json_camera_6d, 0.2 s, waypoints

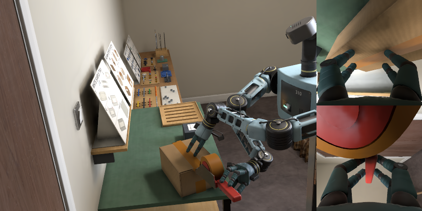R 248 291 1321, -75 32 -58, 10 92 37, 16, tips 19 -13 129, 19 19 131, -19 17 131, -19 -15 130. L 166 191 1662, -38 78 50, -35 38 -86, 64, tips 18 41 131, 19 -40 131, -19 -40 131, -19 40 132. Base. Camera 1756, -11 -92 -37
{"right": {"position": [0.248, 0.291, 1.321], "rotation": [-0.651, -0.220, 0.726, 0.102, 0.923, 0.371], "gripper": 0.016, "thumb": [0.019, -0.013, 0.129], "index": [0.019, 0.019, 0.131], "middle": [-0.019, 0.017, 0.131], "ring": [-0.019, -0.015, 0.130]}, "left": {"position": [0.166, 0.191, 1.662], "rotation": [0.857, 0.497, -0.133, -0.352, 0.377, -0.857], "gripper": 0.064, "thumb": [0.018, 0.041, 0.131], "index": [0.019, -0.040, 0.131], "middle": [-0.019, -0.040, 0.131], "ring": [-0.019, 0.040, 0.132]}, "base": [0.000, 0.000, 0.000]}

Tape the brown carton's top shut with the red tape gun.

{"right": {"position": [0.247, 0.290, 1.322], "rotation": [-0.653, -0.236, 0.720, 0.094, 0.918, 0.386], "gripper": 0.001, "thumb": [0.018, 0.002, 0.123], "index": [0.019, -0.014, 0.113], "middle": [-0.019, -0.016, 0.111], "ring": [-0.020, 0.014, 0.114]}, "left": {"position": [0.166, 0.194, 1.663], "rotation": [0.857, 0.497, -0.135, -0.353, 0.376, -0.857], "gripper": 0.064, "thumb": [0.019, 0.040, 0.131], "index": [0.019, -0.041, 0.132], "middle": [-0.019, -0.040, 0.131], "ring": [-0.019, 0.039, 0.131]}, "base": [0.000, 0.000, 0.000]}
